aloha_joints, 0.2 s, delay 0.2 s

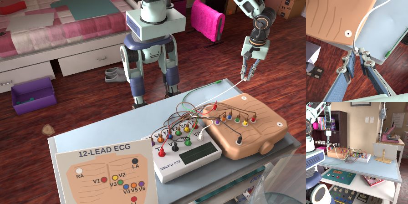R joints -3 48 25 84 -16 53 79, 552 218 191, -6 9 -99, -75 -66 -1, 13. Torso joints 421. Base. Camera 1157 -542 860, -65 31 -69, 43 90 0
[-0.053, 0.840, 0.445, 1.465, -0.273, 0.932, 1.381, 0.10, 0.421, 0.000, 0.000, 0.000]

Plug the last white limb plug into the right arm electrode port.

[-0.220, 0.911, 0.360, 1.250, -0.483, 1.043, 1.367, 0.00, 0.422, 0.000, 0.000, 0.000]
